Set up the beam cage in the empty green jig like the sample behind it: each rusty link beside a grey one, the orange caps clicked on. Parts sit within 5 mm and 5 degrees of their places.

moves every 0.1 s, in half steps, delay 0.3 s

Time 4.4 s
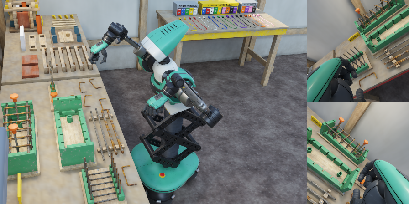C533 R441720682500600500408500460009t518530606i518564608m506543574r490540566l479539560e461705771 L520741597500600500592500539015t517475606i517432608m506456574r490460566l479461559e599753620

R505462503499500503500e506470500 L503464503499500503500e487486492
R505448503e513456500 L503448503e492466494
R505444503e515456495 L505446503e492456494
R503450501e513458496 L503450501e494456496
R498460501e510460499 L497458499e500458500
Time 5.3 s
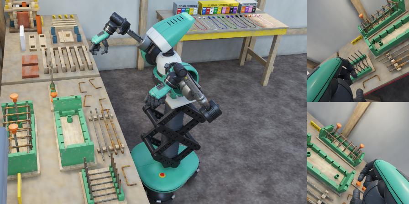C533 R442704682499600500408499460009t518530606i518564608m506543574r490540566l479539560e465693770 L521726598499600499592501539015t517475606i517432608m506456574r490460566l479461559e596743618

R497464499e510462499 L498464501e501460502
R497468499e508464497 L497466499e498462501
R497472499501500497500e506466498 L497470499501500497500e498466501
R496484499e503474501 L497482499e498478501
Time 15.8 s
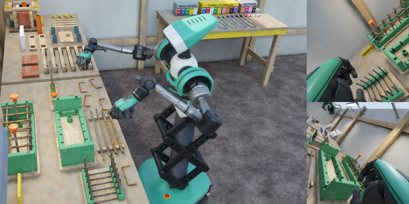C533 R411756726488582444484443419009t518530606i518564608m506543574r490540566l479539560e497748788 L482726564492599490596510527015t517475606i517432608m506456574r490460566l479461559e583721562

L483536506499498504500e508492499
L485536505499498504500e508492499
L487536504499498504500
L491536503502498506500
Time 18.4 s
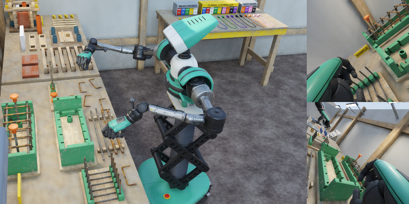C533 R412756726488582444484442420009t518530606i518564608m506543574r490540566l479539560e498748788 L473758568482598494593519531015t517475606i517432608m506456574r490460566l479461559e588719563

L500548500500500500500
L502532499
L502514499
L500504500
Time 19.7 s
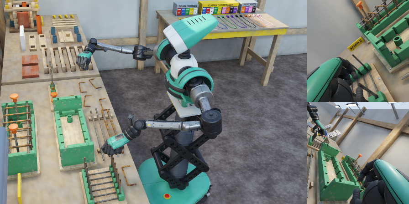C533 R412756726488582444484442420009t518530606i518564608m506543574r490540566l479539560e498748788 L471781566482598494593519531009t517471606i518436608m506456574r490460566l479461559e585722562

Lt500497500i500505500
Lt500496500i500505500
Lt500496500i500505500
Li500503500
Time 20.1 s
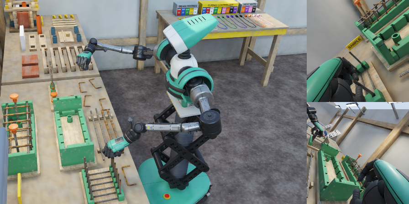C533 R412756726488582444484442420009t518530606i518564608m506543574r490540566l479539560e498748788 L471785566482598494593519531004t517468606i519441608m506456574r490460566l479461559e585722562

Lt501494496i502507495m500500499r500500499l500500499
Lt502486491i503515489m500500497r500500497l501500497
Lt503479486i505520484
Li504519485m500500497r500500497l501499497
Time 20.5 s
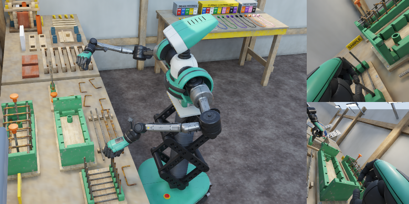C533 R412756726488582444484442420009t518530606i518564608m506543574r490540566l479539560e498748788 L471785566482598494593519531000t517465607i519445609m506456574r490460566l479461559e585722562

Lt503478486i504521485m500500497r500500497
Lm500500497r500500497l500500498
Lm500500497r500500497l500500498
hold
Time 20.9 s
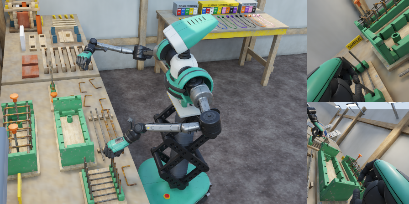C533 R412756726488582444484442420009t518530606i518564608m506543574r490540566l479539560e498748788 L471786566482598494593519531000t517464606i519446608m506456570r490460563l479460556e585722562

Li505520483m500500497r500499497l500499498
hold
Lm500500497l500499498
Lt504478485m500499498r500499499
hold
Lm500499499l502503502
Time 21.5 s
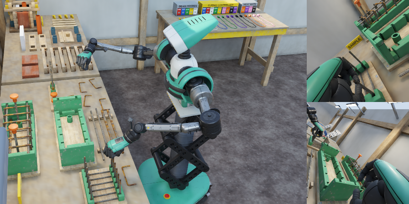C533 R412756726488582444484442420009t518530606i518564608m506543574r490540566l479539560e498748788 L471785566482598494593519531000t517464607i519447608m507456565r490459558l478459552e584722562

hold
Ll502502502
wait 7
L500480500
L500460500
L499442498
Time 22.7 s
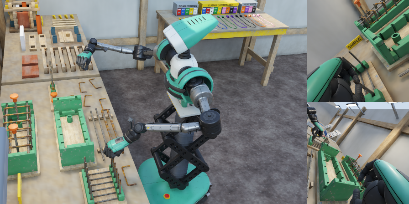C533 R412756726488582444484442420009t518530606i518564608m506543574r490540566l479539560e498748788 L471785566482598494593519531000t518464607i519447608m507455563r490459557l480462553e584722562

L499434498
L498416501
L497402503
L493396511
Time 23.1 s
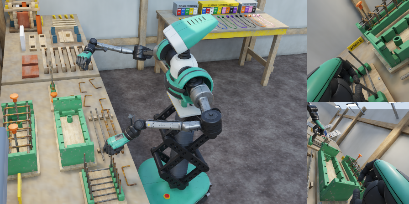C533 R411756726488582444484442420009t518530606i518564608m506543574r490540566l479539560e498748788 L471777566482598494593519531000t518464607i519447608m507455563r490459557l480462553e586721562

L485404524
L472426549
L461452572
L451476588e421504497
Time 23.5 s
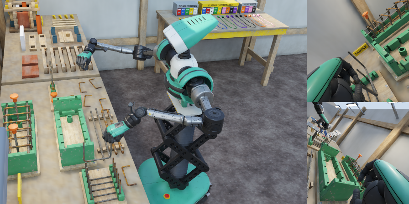C533 R412756726488582444484442420009t518530606i518564608m506543574r490540566l479539560e498748788 L471760567482598494593519531000t518464607i519447608m507455563r490459557l480462553e586719562

L448490596e411504505
L446496596e405508511
L448500597e405510517
L448502597e403508524
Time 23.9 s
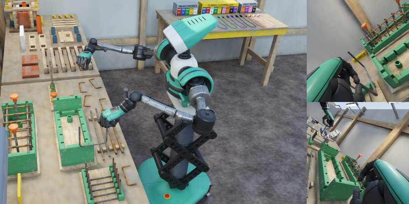C533 R412756726488582444484443420009t518530606i518564608m506543574r490540566l479539560e497748788 L463749580482598494593519531000t518464607i519447608m507455563r490459557l480462553e574720561

L446498598501500502500e401504533
L446498598e407504537
L448498597e410502545
L450498597e409500556
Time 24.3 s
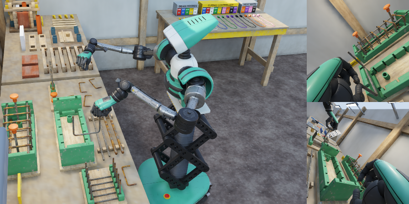C533 R412756726488582444484443420009t518530606i518564608m506543574r490540566l479539560e498748788 L452749600482598494593519531000t518464607i519447608m507455563r490459557l480462553e554722564

L450500597e417500560
L448498596e419498567
L448498596e424496574
L448498597e431496578
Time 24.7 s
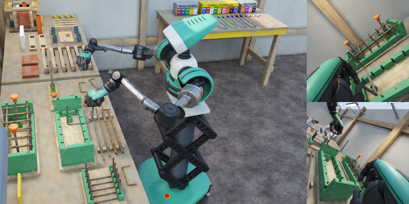C533 R411756726488582444484443420009t518530606i518564608m506543574r490540566l479539560e497748788 L440749621482598494593519531000t518464607i519447608m507455563r490459557l480462553e534722574

L448500597501500502500e437494582
L450502597e444494586
L452508596e452498590
L455522593e459502592
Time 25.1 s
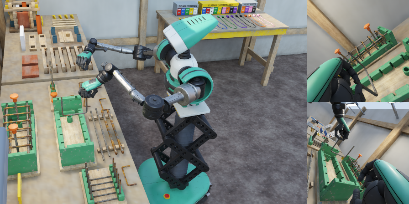C533 R411756726488582444484443420009t518530606i518564608m506543574r490540566l479539560e497748788 L427749644483598494593518531000t518464607i519447608m507455563r490459557l480462553e514721593

L460540589e468512589
L468556580e478522579
L475562571e484524573
L482564554e491526556
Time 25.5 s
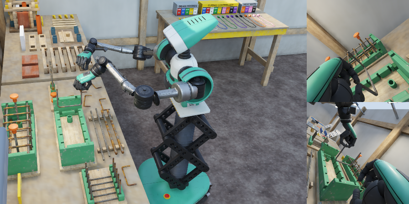C533 R411756726488582444484442420009t518530606i518564608m506543574r490540566l479539560e498748788 L418751661483598494593518531000t518464607i519447608m507455563r490459557l480462553e506721608

L489554537e496524539
L496544518e499520522
L497530505
L501516497
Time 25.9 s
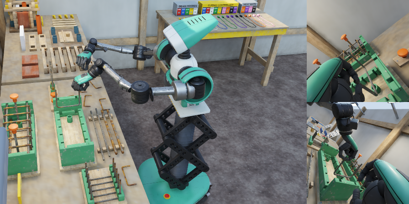C533 R411756726488582444484442420009t518530606i518564608m506543574r490540566l479539560e497748788 L412763677483598494593518531000t518464607i519447608m507455563r490459557l480462553e502725624

hold
hold
L500498500
hold
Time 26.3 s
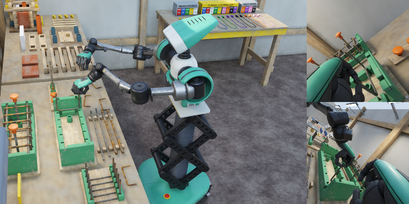C533 R411756726488582444484442420009t518530606i518564608m506543574r490540566l479539560e497748788 L411771679482598495593518532000t518464607i519447608m507455563r490459557l480462553e502729627

L499504496501504497500
L497508492503506497500
L497512492505506496500
L499512496503504497500
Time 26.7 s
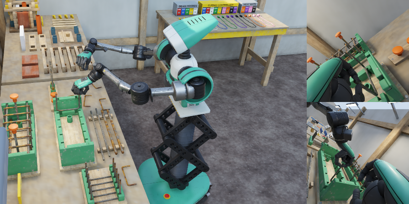C533 R411756726488582444484442420009t518530606i518564608m506543574r490540566l479539560e498748788 L411771679482598495593519531000t518464607i519447608m507455563r490459557l480462553e502729627

L500514500
L503516501
L503522501
L500528500
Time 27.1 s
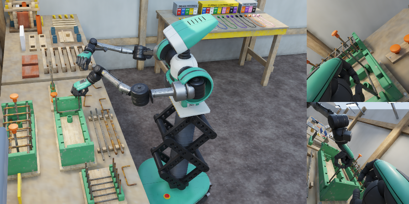C533 R411756726488582444484442420009t518530606i518564608m506543574r490540566l479539560e497748788 L411773678485599498595515528000t518464607i519447608m507455563r490459557l480462553e503730625

L500532500
L500534500
L500530500
L500522500
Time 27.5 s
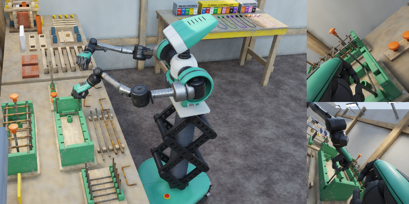C533 R411756726488582444484442420009t518530606i518564608m506543574r490540566l479539560e498748788 L411778678485599498595515528000t518464607i519447608m507455563r490459557l480462553e503732626

L502512499
hold
hold
hold
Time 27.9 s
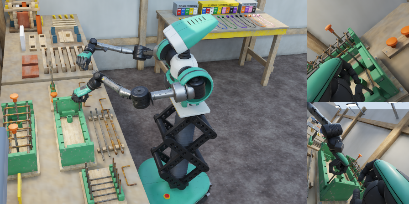C533 R412756726488582444484442420009t518530606i518564608m506543574r490540566l479539560e498748788 L411785678485599498595515528000t518464607i519447608m507455563r490459557l480462553e503736627

L500498500500500500500t501488493i502511492l500500501
Lt499500500i500501500l500500501
Lt500501500i500499500l501500500
Lt500502500i499498500l501500500
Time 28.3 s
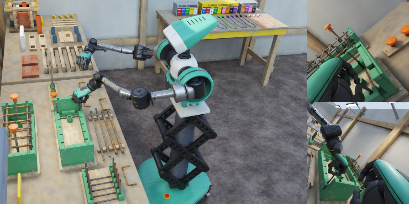C533 R411756726488582444484442420009t518530606i518564608m506543574r490540566l479539560e497748788 L411785678485599498595515528000t518464607i519447608m507455563r490459557l480462553e503736627

Lt500502499i499498499
Lt500503500i499498500
Lt500508501i499490499m500501504r500501502l500500502
Lt499510500i498487500m500501506l500500503
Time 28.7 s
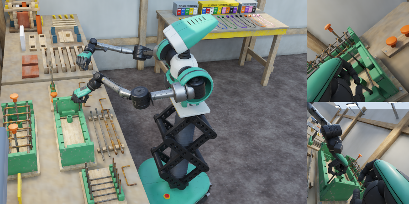C533 R411756726488582444484442420009t518530606i518564608m506543574r490540566l479539560e497748788 L411785678485599498595515528002t518466607i519445609m507455563r490459557l480462554e503736627

Lt499505499i499490499m500500506r500501506
Lm500500506l500500502
Lm500500505r500501503l500500502
Lm500501504r500500502
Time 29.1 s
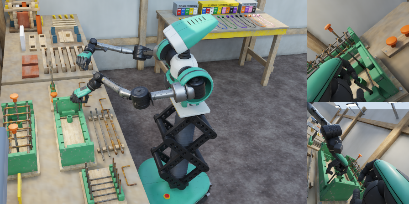C533 R411756726488582444484442420009t518530606i518564608m506543574r490540566l479539560e497748788 L411785678485599498595515528016t517475607i517434608m507456568r491460560l479462556e503736627

Lr499500502l500500501
Ll500499501
L500486500r500500502
L500460500l500499501e496476495
L501438497
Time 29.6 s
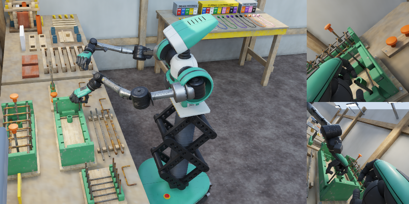C533 R411756726488582444484442420009t518530606i518564608m506543574r490540566l479539560e497748788 L411785678485599498595515528016t517475606i517431607m507457574r490460564l479462558e503736627

L504432492
L515446474
L528468444
L540490419
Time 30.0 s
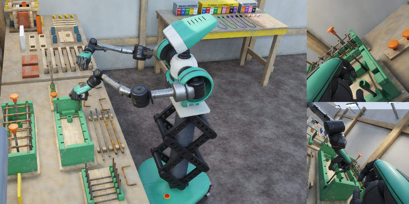C533 R411756726488582444484442420009t518530606i518564608m506543574r490540566l479539560e498748788 L411778678485599498595515528016t517475606i517431607m507457574r490460566l479461559e503732626

L548498404e533500396
L552500398498498501500e543498395
L554500397e552500398
L554502397e559502404
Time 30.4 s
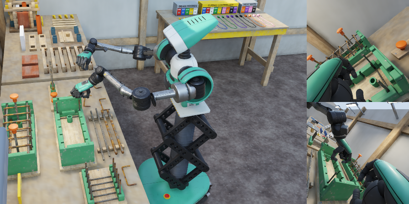C533 R411756727488582444484442420009t518530606i518564608m506543574r490540566l479539560e498748788 L416770668485599498595515528016t517475606i517431607m507457574r490460566l479461559e505730613

L554502396e565500411
L554502396e571498417
L552500396500498500500e578494423
L552500396e584492430
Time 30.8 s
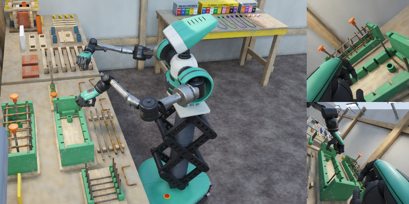C533 R412756726488582444484442420009t518530606i518564608m506543574r490540566l479539560e497748788 L429770644484599496594517529016t517475606i517431607m507457574r490460566l479461559e520730587

L554500397
L554500397
L552500398498498501500
L552498396
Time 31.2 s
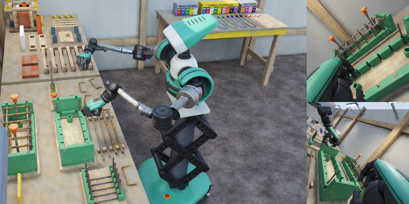C533 R411756726488582444484442420009t518530606i518564608m506543574r490540566l479539560e498748788 L440770622483599496594517530016t517475606i517431607m507457574r490460566l479461559e538729572

L552500398
L552500398
L552498398
L552498396498498501500
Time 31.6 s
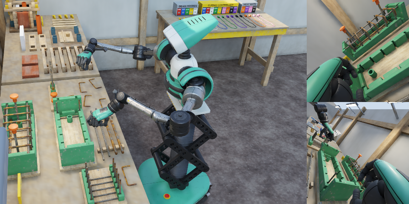C533 R412756726488582444484442420009t518530606i518564608m506543574r490540566l479539560e498748788 L450770603483598495594518530016t517475606i517431607m507457574r490460566l479461559e553728565

L552500396
L552500398
L551498401
L544504416498498501500
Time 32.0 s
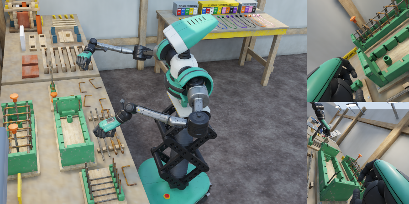C533 R412756726488582444484442420009t518530606i518564608m506543574r490540566l479539560e498748788 L461770582482598495593518530016t517475606i517431607m507457574r490460566l479461559e573724561

L532518437
L519528462
L509532484
L503528497500500500500
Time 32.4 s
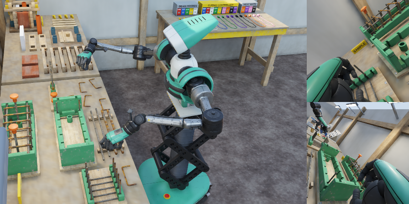C533 R412756726488582444484442420009t518530606i518564608m506543574r490540566l479539560e498748788 L473771560482598494593519531016t517475606i517431607m507457574r490460566l479461559e589719563

hold
hold
hold
L499512504t501495500i501505500
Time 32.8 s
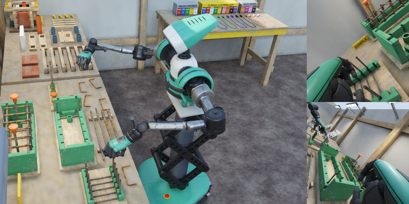C533 R411756726488582444484442420009t518530606i518564608m506543574r490540566l479539560e498748788 L474777557482598494593519531016t517475606i517431607m507457574r490460566l479461559e590720563

L500524506
L499532504i500505500
L501528502t500498500i500505500
L501526502
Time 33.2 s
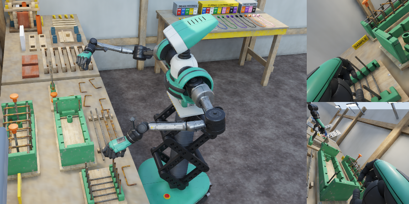C533 R412756726488582444484442420009t518530606i518564608m506543574r490540566l479539560e498748788 L474779557482598494593519531012t517473606i518434607m507457574r490460566l479461559e589720563

L501520502t500498500i501505500
L500512500t500497500i501505500
Lt500497500i501505500
Lt500497500i500505500
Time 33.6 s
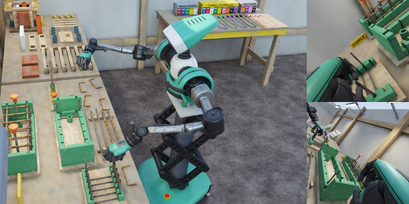C533 R412756726488582444484442420009t518530606i518564608m506543574r490540566l479539560e497748788 L474784558482598494593519531007t518470606i518439608m507457574r490460566l479461559e588721562

Lt500496500i500505500
Li500499500
Lt501494496i502507495m500500499r500499498l500500499
Lt502486490i503515489m500500497r500500497l500500497
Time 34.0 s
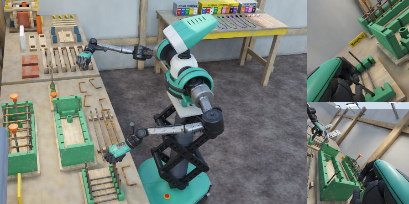C533 R412756726488582444484442420009t518530606i518564608m506543574r490540566l479539560e498748788 L474786558482598494593519531001t518466606i519445608m507457574r490460566l479461559e588721562

Lt503480486i504520484l501500497
Li504519486m500500497r500500497
Lt503478486i504520485m500500497r500500497l501499498
Lm500500497l502503501
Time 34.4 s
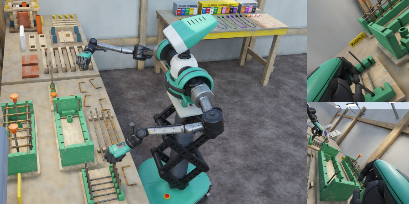C533 R412756726488582444484442420009t518530606i518564608m506543574r490540566l479539560e498748788 L474786558482598494593519531000t518465606i520446607m507457572r490460564l478461557e588721562

hold
hold
hold
hold
hold
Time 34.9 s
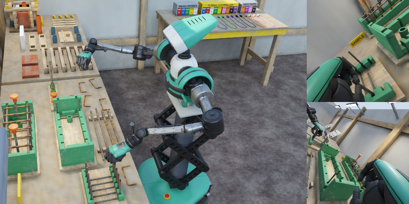C533 R412756726488582444484442420009t518530606i518564608m506543574r490540566l479539560e497748788 L474786558482598494593519531000t517464606i519446608m507457568r491460561l480463557e588721562

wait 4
L500480500
L500460500
L500442500
L500434500
L500416500
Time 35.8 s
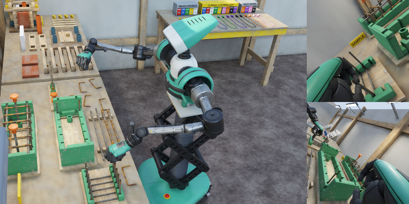C533 R411756726488582444484442420009t518530606i518564608m506543574r490540566l479539560e497748788 L474782558482598494593519531000t517464606i519446608m507457568r491460561l480464557e588720563

L497400503
L492396513
L484404528
L469428553
